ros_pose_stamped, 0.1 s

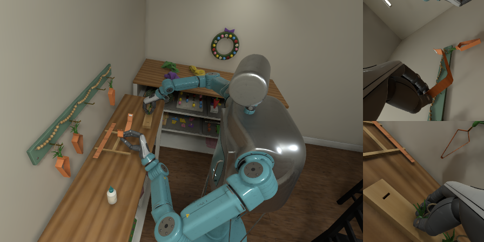R 543 -411 40, 0 2 -100, 100 8 0, 2, tips 16 37 124, 21 56 125, 4 54 125. L 582 -10 179, 99 -11 4, 11 74 -66, 0, tips 16 -42 123, 21 -52 124, 4 -53 124. Base. Camera 362 623 825, -3 -79 -62, -99 -8 14
right_pose: {position: {x: 0.5426, y: -0.4114, z: 0.0405}, orientation: {x: -0.678, y: -0.735, z: -0.006, w: 0.009}}
right_gripper: {position: 0.0022}
right_thumb: {thumb_x: 0.0155, thumb_y: 0.0375, thumb_z: 0.1238}
right_index: {index_x: 0.0210, index_y: 0.0560, index_z: 0.1251}
right_middle: {middle_x: 0.0037, middle_y: 0.0535, middle_z: 0.1252}
left_pose: {position: {x: 0.5822, y: -0.0097, z: 0.1794}, orientation: {x: -0.210, y: 0.661, z: -0.291, w: 0.659}}
left_gripper: {position: 0.0000}
left_thumb: {thumb_x: 0.0161, thumb_y: -0.0423, thumb_z: 0.1227}
left_index: {index_x: 0.0210, index_y: -0.0517, index_z: 0.1237}
left_middle: {middle_x: 0.0044, middle_y: -0.0529, middle_z: 0.1244}
base: {forward: 0.0000, left: 0.0000, turn_left: 0.000}

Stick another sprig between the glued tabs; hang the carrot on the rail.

right_pose: {position: {x: 0.5426, y: -0.4114, z: 0.0480}, orientation: {x: -0.678, y: -0.735, z: -0.006, w: 0.009}}
right_gripper: {position: 0.0000}
right_thumb: {thumb_x: 0.0160, thumb_y: 0.0452, thumb_z: 0.1211}
right_index: {index_x: 0.0208, index_y: 0.0514, index_z: 0.1233}
right_middle: {middle_x: 0.0040, middle_y: 0.0516, middle_z: 0.1241}
left_thumb: {thumb_x: 0.0206, thumb_y: -0.0719, thumb_z: 0.1065}
left_index: {index_x: 0.0190, index_y: -0.0300, index_z: 0.1116}
left_middle: {middle_x: 0.0048, middle_y: -0.0434, middle_z: 0.1197}
